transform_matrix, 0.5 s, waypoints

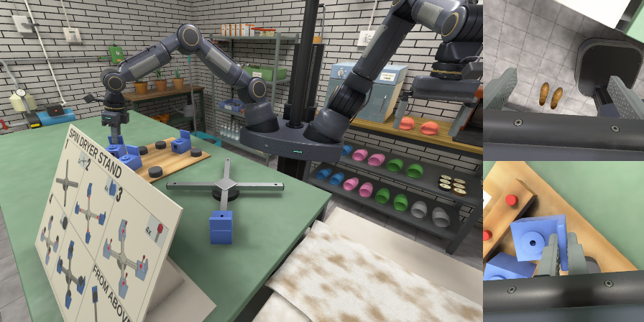R 507 -593 906, 10 -16 -98, -87 -49 -1, 8. L 361 382 1068, 0 0 -100, 0 -100 0, 110. Base. Camera 1032 157 1250, -81 -34 -48, -39 92 2
right matrix: 0.481 -0.871 0.098 0.507 -0.856 -0.491 -0.164 -0.593 0.191 -0.005 -0.982 0.906; gripper: 0.008
left matrix: 1.000 0.000 -0.002 0.361 0.000 -1.000 0.001 0.382 -0.002 -0.001 -1.000 1.068; gripper: 0.110
base: 0.000 0.000 0.000

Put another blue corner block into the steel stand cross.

right matrix: 0.811 -0.562 0.161 0.538 -0.551 -0.827 -0.109 -0.534 0.195 0.000 -0.981 1.002; gripper: 0.000
left matrix: 1.000 0.000 -0.001 0.361 0.000 -1.000 0.000 0.383 -0.001 0.000 -1.000 1.068
